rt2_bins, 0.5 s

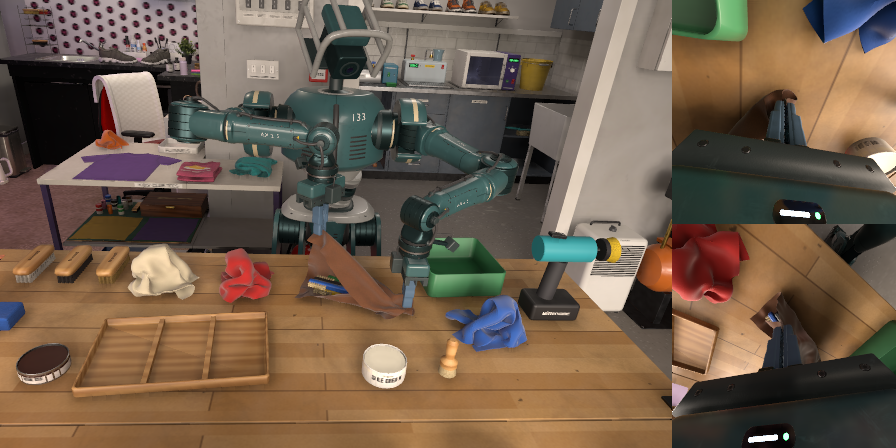R 404 -35 145, 0 0 -100, -74 67 0, 2. L 517 160 33, -1 0 -100, 100 0 -1, 3. Base. Camera 1350 -55 604, -90 5 -43, 3 100 6

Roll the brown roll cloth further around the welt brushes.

0 141 120 124 128 128 144 255 128 128 128 128 128 128 255 128 128 128
